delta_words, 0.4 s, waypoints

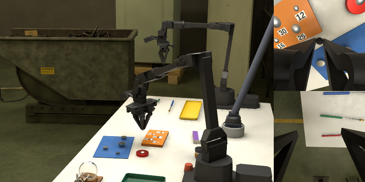R 148 448 2317, -2 100 2, -15 1 -99, 66. L 22 593 1642, 0 100 2, -68 2 -73, 12. Camera 678, 0 26 97, 100 0 0

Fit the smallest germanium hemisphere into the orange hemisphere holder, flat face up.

R right 0 tipaway 0 L right 54 down 12 away 8 cw 12 tipright 1 close 1
